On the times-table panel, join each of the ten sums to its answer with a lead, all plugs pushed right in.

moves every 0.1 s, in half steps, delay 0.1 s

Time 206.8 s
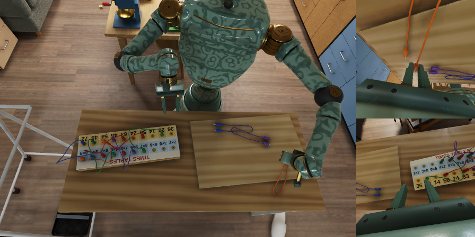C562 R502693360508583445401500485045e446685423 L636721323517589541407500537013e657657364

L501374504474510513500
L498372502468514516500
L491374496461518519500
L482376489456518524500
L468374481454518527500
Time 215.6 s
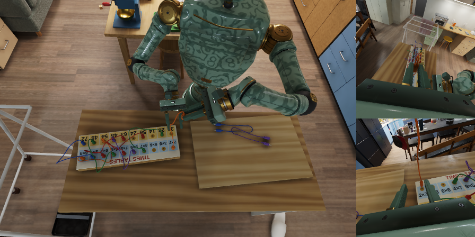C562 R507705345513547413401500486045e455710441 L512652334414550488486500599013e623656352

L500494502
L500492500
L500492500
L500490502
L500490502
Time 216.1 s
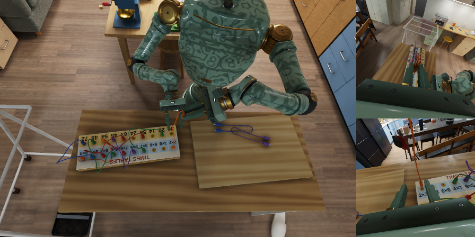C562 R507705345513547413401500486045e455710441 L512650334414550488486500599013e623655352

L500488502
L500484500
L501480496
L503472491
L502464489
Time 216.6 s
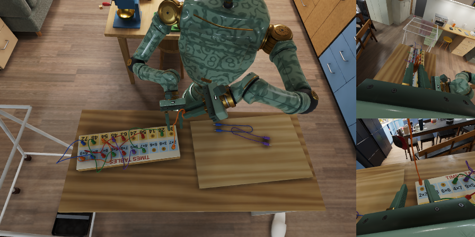C562 R507705345513547413401500486045e455710441 L512645333414550488486500599013e622652352

L502458489
L503456491
L502456489
L502458489
L502466489
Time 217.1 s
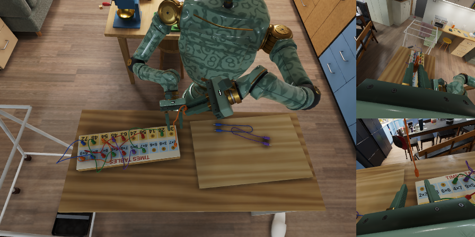C562 R507705345513547413401500486045e455710441 L512633329414550488486500599013e619644352

L502474489
L502482489
L502490489
L503496493
hold
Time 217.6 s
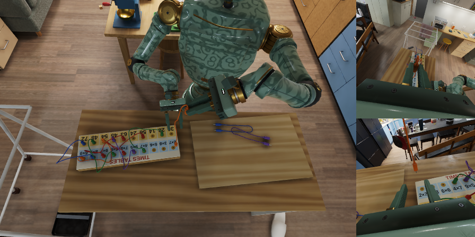C562 R507705345513547413401500486045e455710441 L513629326414550488486500599013e617642352

L500498500
hold
hold
hold
hold
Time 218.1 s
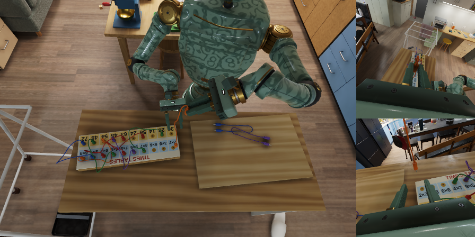C562 R507705345513547413401500486045e455710441 L513629326414550488486500599013e617642352

hold
hold
hold
hold
hold
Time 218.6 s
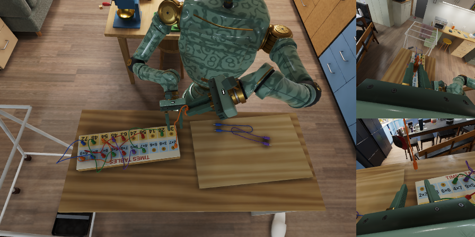C562 R507705345513547413401500486045e455710441 L513629326414550488486500599013e617642352

hold
hold
hold
R500494488
R501488469502498502500
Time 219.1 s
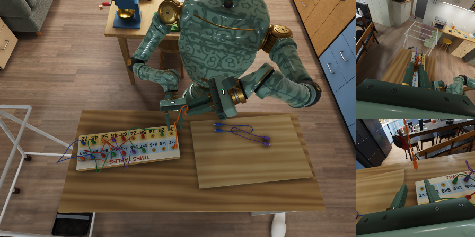C562 R507704344513547413401500486045e455710440 L513629326414550488486500599013e617642352

R501482451
R501482437502500502500
R504492434
R505504438e525490461
R504510453500500500500e522496474
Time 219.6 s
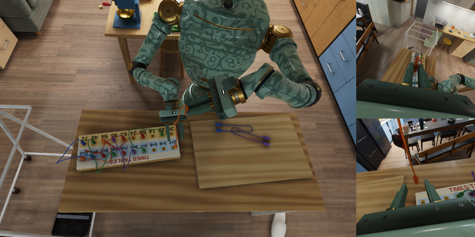C562 R508702328513549414401500485045e460705427 L513629326414550488486500599013e617642352

R503512471500500500460
R502506487500500500460
R502502498500500500473
hold
hold
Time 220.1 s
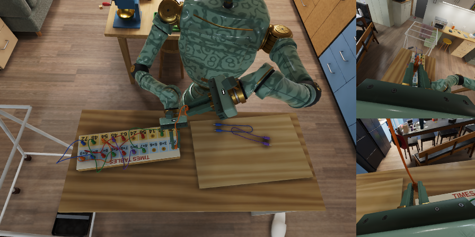C562 R508704323513549414401500485013e462705425 L513629326414550488486500599013e617642352

hold
R499498504 L498500502
R497498515 L490512502
R494498532 L478530502
R491496550498500500500 L464548502
R487494565 L452562503
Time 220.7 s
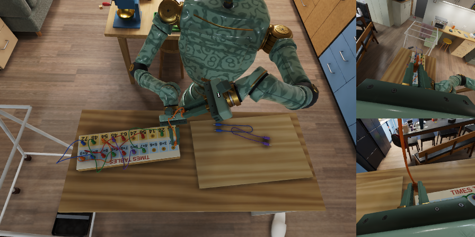C562 R507704330513549414401499485013e459706429 L508636326414550488486500599013e615645352

R484496582498500498500e470516560 L438578503
R483508588e468518573 L429588503
R488538569498500500500e479518573 L425596503500498500500
R493566538e491520563 L425596503
R497570517e500518547 L425600501
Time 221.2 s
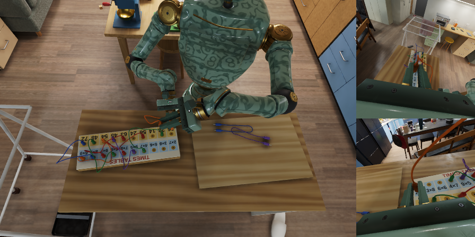C562 R503711348513547413401500485013e452711448 L489661327414550488486500599013e601658353

R499560506e503514530 L425600501
R500544502e506510519 L425596503
R500530502 L431590502
R502514502 L442578502
L453562500
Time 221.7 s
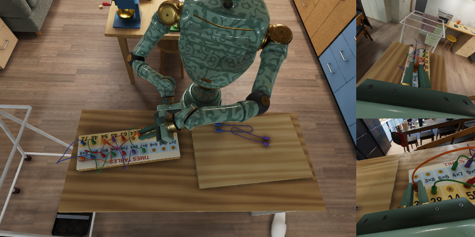C562 R503722349513547413401500485013e453713453 L469686328414550488486500599013e583670360

R500500502 L467544500
L478532500
L488516500
hold
hold
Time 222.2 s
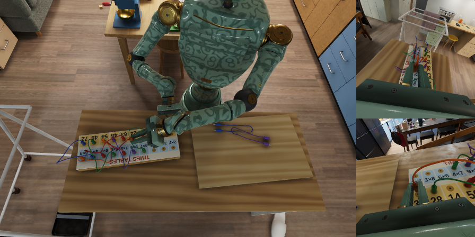C562 R503722349513547413401500485013e453713453 L463694328414550487485500599013e577672364

hold
R502500502
R501504504500500498500
R501506504
R500508502
R502510502
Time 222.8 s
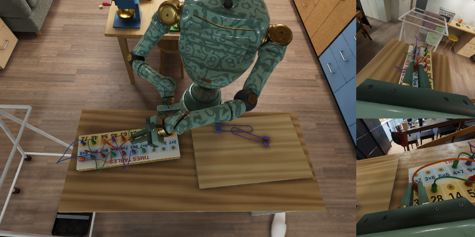C562 R503724350513547413401500485013e453714454 L463694328414550487485500599013e577672364

R502510502
R500510502
R500512500
R502512500
R502512500
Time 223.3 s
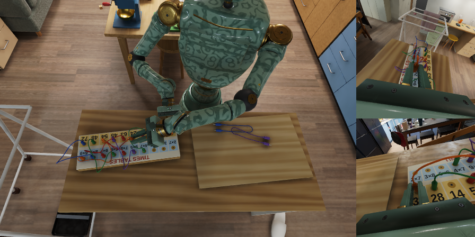C562 R503727350513547412401500485013e454714455 L463694328414550487485500599013e577672364

R502514500
R502516500
R502518500
R502520500
R502522500
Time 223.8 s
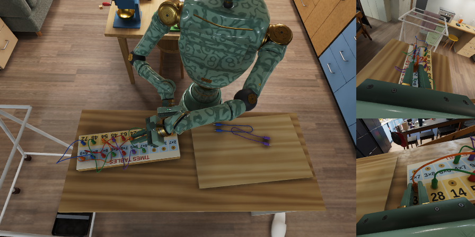C562 R503728350513545412401500486013e454715456 L463693329414550487485500599013e577672364

R502526500
R502530500
R502532500
hold
hold
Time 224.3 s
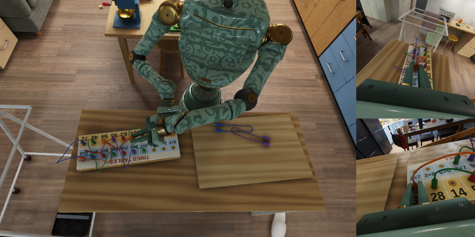C562 R503728350513543411401500486013e454715457 L464693329414550487485500599013e577672364

R502516500
R502504500508498501512
R502500500
hold
hold
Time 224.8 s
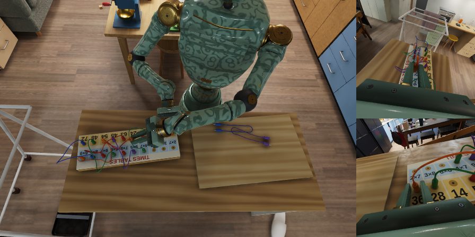C562 R503729349514546412401500485025e454715456 L463694328414550487485500599013e577672364

R501496504 L498502502
R499488514 L493512505
R495476527502502500500 L486526513500500502500
R491454538508502501500e483488507 L485544519499498504500
R487434541517500503500e476476488 L493556519
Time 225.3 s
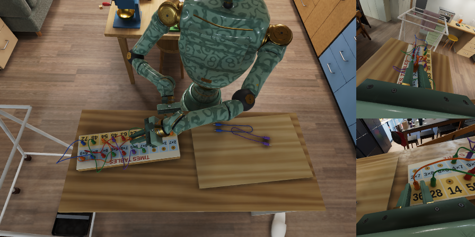C562 R502722355513549414401501485025e451713457 L461700331414549487485500599013e575675366

R482416538529500505500 L534552510500500502500
R482404534538500507500 L577542496
R485406529540500507500 L598540488500502502500
R486418523536500506500 L592542490
R487438517525500506500 L558550496500500500500
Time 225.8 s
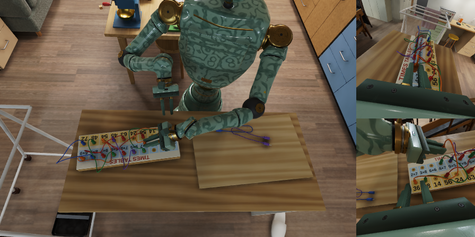C562 R498699364510573433401501485025e443697438 L479712330413547487485500599013e595687362

R490460512517500503500 L525554502
R493478507511500502500 L509548503
L502532502
L500516502
hold
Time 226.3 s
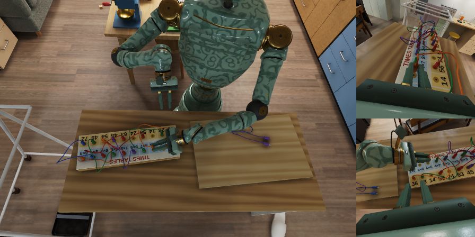C562 R497694365509579439401500485025e440688433 L482723330413547487485500599013e597692365

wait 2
L502500502
L505502505
L505506505
L503510504
L500510502
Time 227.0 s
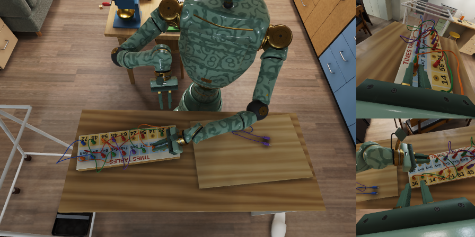C562 R497694365509579439401500485025e440688433 L483724331413548487485500599013e598693365

L500510502
L500510502
L502510500
L502512500
L502516500
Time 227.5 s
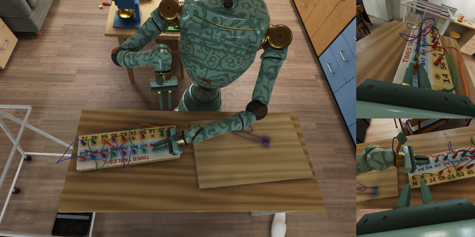C562 R497694366509579439401500485025e440688433 L483727331413547487485500599013e597694366

L502516500
L502518500
L502522500
L502524500
L502526500
